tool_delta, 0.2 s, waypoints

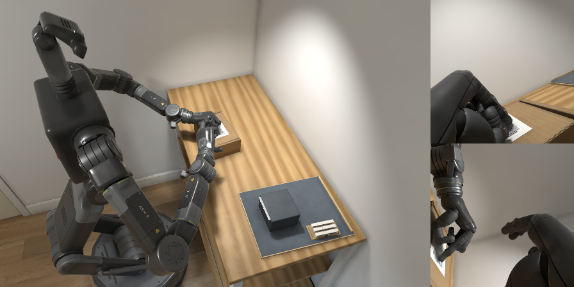R -17 854 866, 47 50 72, -43 -58 69, 96, tips 15 -12 123, 24 106 124, 7 106 125, -10 40 66, -22 39 60. L 0 957 997, 67 67 -32, -72 70 -6, 0, tips 21 -44 80, 17 -48 124, 6 -43 74, -10 -40 66, -23 -39 59. Base. Camera 1048, -1 72 70, 100 1 0

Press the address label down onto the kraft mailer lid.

R500500500t500500500i500500500m500500500r500500500l500500499 L499504504500500500500t500500500i500500500m500500500r500500501l500500501 B500500500
